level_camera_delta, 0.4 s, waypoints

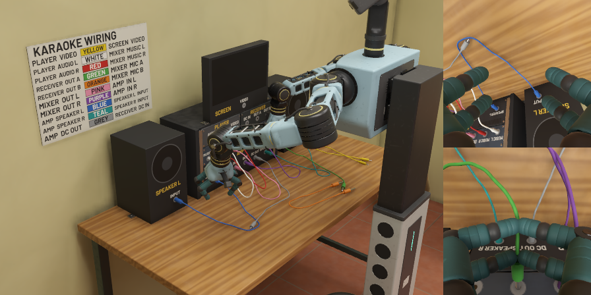R 209 884 1979, -4 100 3, -67 0 -74, 0, tips 19 -4 110, 19 6 111, -19 8 107, -19 -8 106. L -23 824 1468, -9 95 29, -95 1 -31, 57, tips 19 36 119, 19 -37 119, -19 -37 119, -19 37 119. Base. Camera 1015, 0 41 91, 100 1 0

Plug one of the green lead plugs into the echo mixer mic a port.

R491498508500500500500t500510491i500485487m500491493r500508494 L500500500500500500500t500501500i500500500m500500500r500500500 B500500500
